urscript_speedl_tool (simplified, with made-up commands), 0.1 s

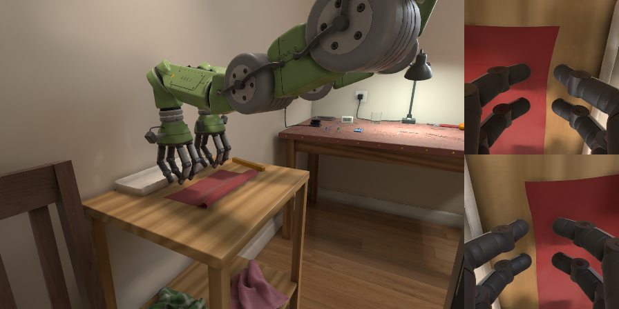R -62 255 815, 7 100 -5, 85 -9 -52, 20, tips 18 -18 146, 18 17 146, -18 17 147, -18 -18 146. L -142 255 688, 8 100 -4, -85 9 52, 20, tips 18 18 147, 18 -18 146, -18 -19 147, -18 18 147. Base. Camera 298, 0 27 96, 100 1 0

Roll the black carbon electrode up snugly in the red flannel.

right: speedl(in_tool([-0.079, 0.211, -0.023, 0.19, -0.08, 0.04]), a=5)
right: rq_move(194)
right: set_thumb([0.000, -0.054, 0.000])
right: set_index([0.000, 0.050, 0.000])
right: set_middle([0.000, 0.057, 0.001])
right: set_ring([0.000, -0.057, 0.000])
left: speedl(in_tool([-0.078, -0.216, -0.021, -0.16, -0.08, 0.01]), a=5)
left: rq_move(196)
left: set_thumb([-0.004, 0.052, 0.001])
left: set_index([0.000, -0.056, 0.001])
left: set_middle([0.000, -0.049, 0.004])
left: set_ring([0.000, 0.050, 0.002])
set_base([0.000, 0.000, 0.00])
